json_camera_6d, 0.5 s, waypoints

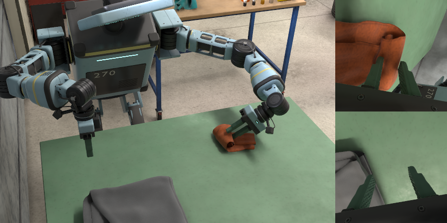R -262 119 1415, 2 86 51, -24 -49 84, 61. L 252 84 1662, -80 54 26, -59 -62 -53, 29. Base. Camera 1091, 0 -81 -59
{"right": {"position": [-0.262, 0.119, 1.415], "rotation": [-0.971, 0.141, -0.194, -0.238, -0.493, 0.837], "gripper": 0.061}, "left": {"position": [0.252, 0.084, 1.662], "rotation": [0.126, 0.572, -0.811, -0.585, -0.617, -0.526], "gripper": 0.029}, "base": [0.000, 0.000, 0.000]}

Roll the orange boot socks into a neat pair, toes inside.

{"right": {"position": [-0.262, 0.119, 1.415], "rotation": [-0.971, 0.141, -0.194, -0.238, -0.493, 0.837], "gripper": 0.061}, "left": {"position": [0.267, 0.075, 1.658], "rotation": [0.126, 0.575, -0.809, -0.618, -0.592, -0.517], "gripper": 0.040}, "base": [0.000, 0.000, 0.000]}
